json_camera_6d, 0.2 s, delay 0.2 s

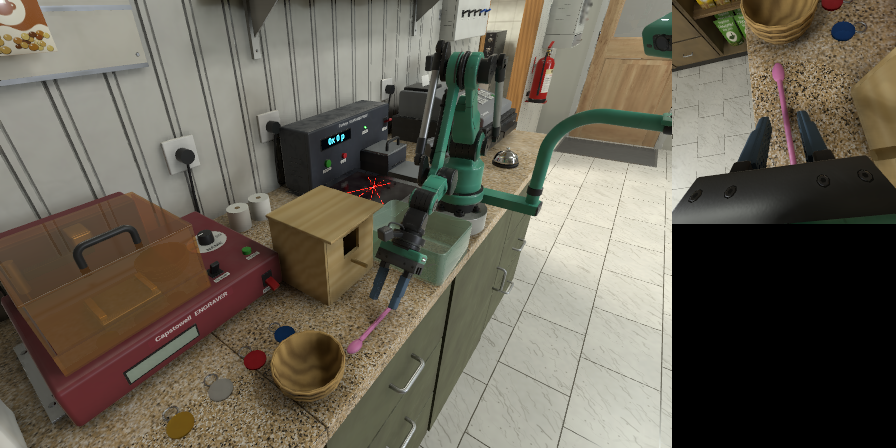R 85 127 602, -37 93 1, -77 -31 57, 28. Camera 469, -4 -86 -52
{"arm": {"position": [0.085, 0.127, 0.602], "rotation": [-0.527, -0.203, -0.825, -0.765, -0.308, 0.565], "gripper": 0.028}}

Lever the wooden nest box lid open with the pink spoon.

{"arm": {"position": [0.079, 0.157, 0.609], "rotation": [-0.528, -0.203, -0.825, -0.765, -0.308, 0.566], "gripper": 0.028}}
